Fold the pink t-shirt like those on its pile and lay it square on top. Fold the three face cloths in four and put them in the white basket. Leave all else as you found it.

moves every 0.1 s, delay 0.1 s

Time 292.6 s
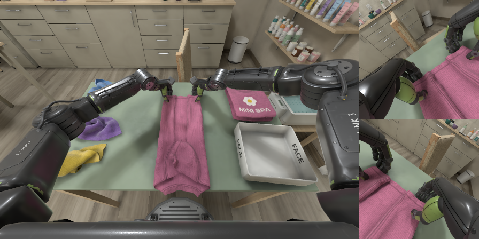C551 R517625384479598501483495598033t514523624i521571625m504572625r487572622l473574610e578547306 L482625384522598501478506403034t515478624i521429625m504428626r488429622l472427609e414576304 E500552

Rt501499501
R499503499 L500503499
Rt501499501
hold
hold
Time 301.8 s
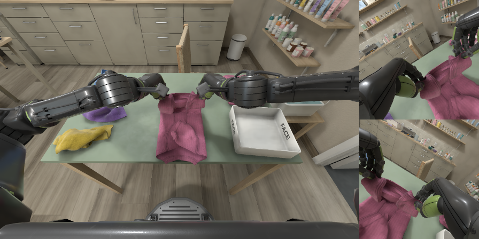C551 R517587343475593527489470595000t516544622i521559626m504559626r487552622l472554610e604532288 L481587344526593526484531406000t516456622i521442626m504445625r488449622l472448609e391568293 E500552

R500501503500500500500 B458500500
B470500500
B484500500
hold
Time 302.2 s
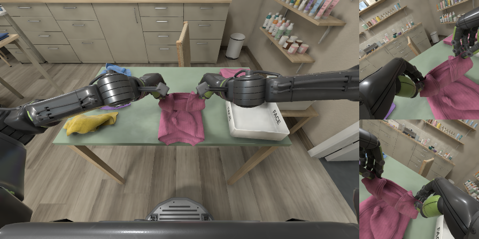C551 R517587345475593527489469595000t516544622i521559626m504559626r487552622l472554610e604533290 L481587346526593526484531406000t516456622i521442626m504445625r488449622l472448609e391568296 E500552

hold
hold
hold
hold
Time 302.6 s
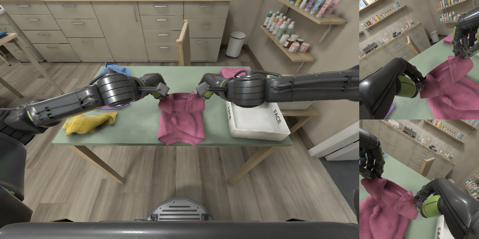C552 R517588344475593526489470595000t516544622i521559626m504559626r487552622l472554610e604532287 L481588345526593525484530406000t516456622i521442626m504445625r488449622l472448609e391568292 E500552

hold
hold
hold
hold
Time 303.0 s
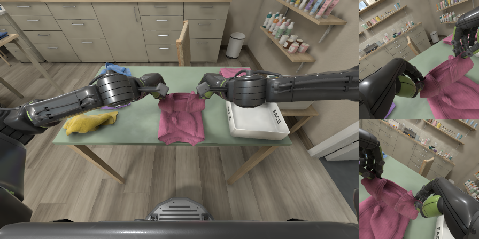C551 R517587344475593527489470595000t516544622i521559626m504559626r487552622l472554610e604532288 L481587345526593526484530406000t516456622i521442626m504445625r488449622l472448609e391568293 E500552

hold
R500500498 L500500498
R500506493503501500500 L499506493503499499500
R500513488506501501500 L499513488505499499500
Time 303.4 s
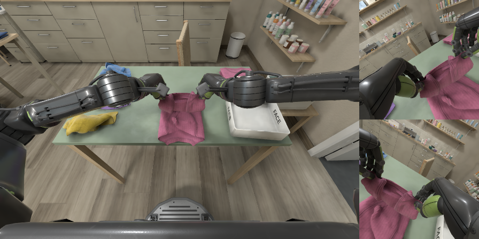C551 R517588344475593527489469595000t516544622i521559626m504559626r487552622l472554610e604533288 L481588345526593526485531406000t516456622i521442626m504445625r488449622l472448609e391568293 E500552

R499519484508501501500 L499520484507499498500
R499524482509502502500 L499524482509498498500
R499526480509502502500e498529506 L499526481510498498500
R500526480510502502500i500490496e496530506 L500526480510498498500
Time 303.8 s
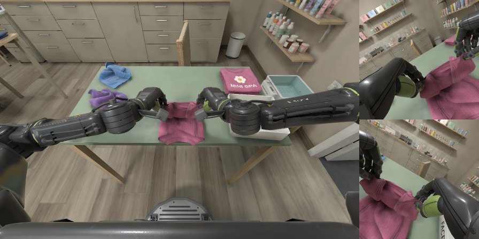C551 R516596339474589537491459591000t516544622i521559626m504559626r487552622l472554610e605542289 L480596340528589536487540409000t516456622i521442626m504445625r488449622l472448609e389576288 E500552

R500526481511502502500 L500526480510498497500
R499525482511502502500 L500525482511497497500e499524479
R499522484510502502500 L500522485510498498500
R500517488508502501500i499490497 L500517488508499499500
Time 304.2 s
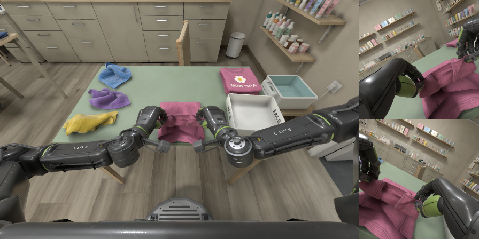C551 R516608330472580553496444583000t516544622i522559626m504559626r487552622l472554610e603557292 L480608331530580552493556417000t516456622i521442626m504445625r488449622l472448609e387588280 E500552

R500510493 L500510493504499499500
L500502497
hold
R500499499
hold
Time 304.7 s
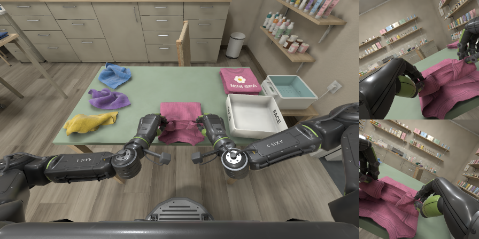C551 R516612328473577557498440580000t516544622i521559626m504558626r487552622l472554610e601564292 L480612329530577556494560420000t516456622i521442626m504445625r488449622l472448609e387593275 E500552

hold
hold
L499498499
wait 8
R500503496502500500500 L500503496502500500500
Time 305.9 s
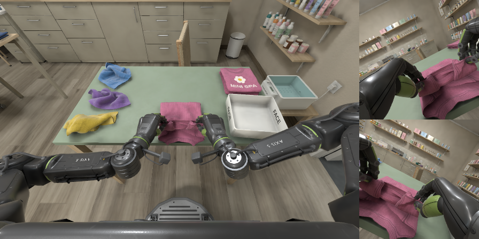C551 R516612328473577557498440580000t516544622i521559626m504558626r487552622l472554610e601564292 L480612329530577556494560420000t516456622i521442626m504445625r488449622l472448609e387592275 E500552

R500506493504500500500 L500507492503499501500
R500509490505501499500 L500509490504499501500
R500510490504501499500 L501510490505500501500
R500511490503500499500e497519495 L500511490504500501500
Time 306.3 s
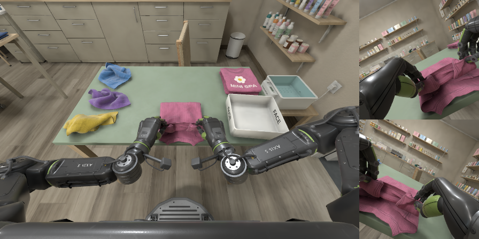C551 R516615326474575561498437577000t516544622i521559626m504558626r487552622l472554610e600568292 L480615327529575559494563422000t516456622i521442626m504445625r488449622l472448609e388595273 E500552

R500510490503500500500e500519493 L500510490
R500509490e501517493 L500509491501499500500
R500507492e502513493 L500507492
R500504495 L500504495
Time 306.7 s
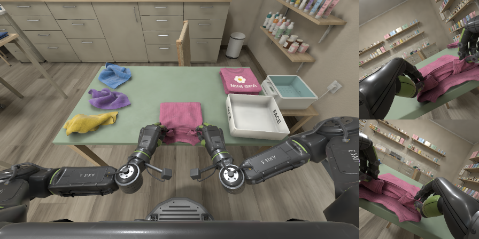C551 R516619323474573564498434575000t516544622i521559626m504558626r487552622l472554610e599576290 L480619324528573562494566425000t516456622i521442626m504445625r487449622l472448609e388598269 E500552

hold
hold
R500499500
Rt500507498i499491497
R501498500499500499500t500505498i499492497m501496498 L500499499499501501500t500495498i499508497m500503499r500499500l500498500
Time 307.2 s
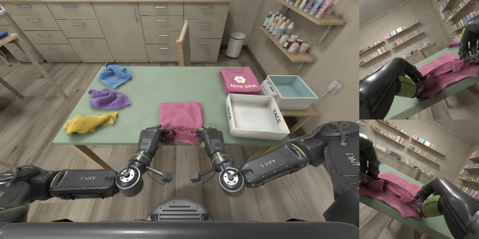C551 R516621321474573564498434575000t516544622i521559626m504558626r487552622l472554610e600578289 L480621322528573562494566425000t516456622i521442626m504445625r487449622l472448609e388599269 E500552

R500498500498500499500t500504499i499493497 L500498500498501501500t499503501i500503499m500499500r500494500l500494500
R500497500496500499500t500501500i500494498m500497499r500501500l500502500 L500497500497500501500t499508502i500500499m500497500r500493500l500493500
R500497500495499499500t499493501i500500499m500501499r500507500l500506500 L500497501495501501500t499512502i500495500m500493500r500493499l500493500
R500497501495499499500t499489502i500503500m500504500r501507499l500508500 L500497501494501501500t499512501i500494500m500493500r500493500l500493500
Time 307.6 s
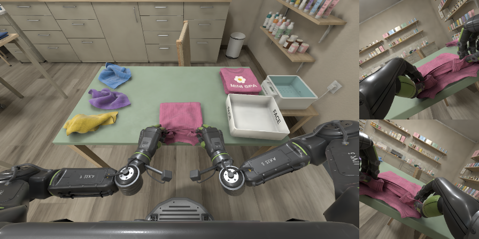C551 R516620321475575561497436577000t516543623i521558626m504558626r487553622l472554610e600576289 L480620322528575560493564423001t516459623i521443625m504444625r487445622l472443609e388598269 E500552

R500497501494499499500t499489501i500505500m500505500r501508500l501507500 L500497501494501502500i500494500m500494500r500493500l500493500
R500496501493499498500t500489501i500507500m500506500r500508500l500507500 L500496501494501502500t500505500i500496500m500495500r500493500l501493500
R500497501494499498500t500494500i500505500m500505500r500507500l500507500 L500496500494501501500t500504500i500495500m500495500r500493500l501493500e499491509
R500498501494499499500t500494500i500506500m500506500r500508500l500508500 L500497500494501501500t500504500i500495500m500495500r500494500l500494500
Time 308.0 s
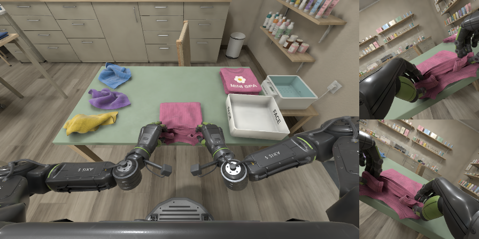C551 R516619322476581553495444583016t515531624i521562625m504563625r488562622l472563610e602572289 L480619323527581552490556418020t515471624i521436625m504436625r487436622l472435609e388596272 E500552

R500497500494499499500t500495500i500505500m500505500l500507500 L500498501494501502500t500505500i500495500m500495500r500495500l500495500
R500497500494499499500t500494500i500506500m500506500r500506500l500507500 L500498501494501502500t500506500i500495500m500495500r500495500l500495500
R500498501494499499500t500495500i500505500r500504500e501488503 L500498501494501501500t500505500i500495500m500495500r500495500l500495500
R500498502494499499500t500494500i500506500m500506500r500506500l500506500 L500498501494502501500t500506500i500494500m500495500r500495500l500494500
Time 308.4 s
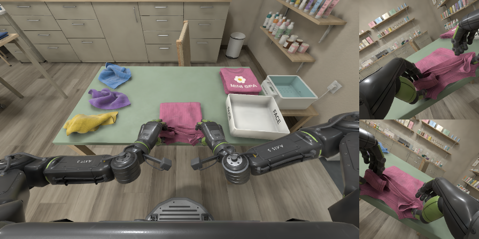C551 R516619322476586545492452587029t515524624i521569625m504569625r488570621l472572610e603569289 L480619323526586544488548413031t515476624i521430625m504430625r487429622l473428609e388593275 E500552

R500498501494499498500t500495500i500505500m500505500r500505500 L500498501494502502500t500505500i500495500m500495500r500495500l500495500
R500498501493499498500t500494500i500506500m500506500r500506500l500506500 L500498501494501502500t500506500i500494500m500494500r500495500l500495500
R500498501494499499500t500495500i500505500m500505500r500505500 L500498501494501501500t500505500i500495500m500495500r500495500l500496500
R500499501494499499500t500494500i500506500m500506500r500506500l500506500 L500499501494501501500t500506500i500495500m500495500r500495500l500495500
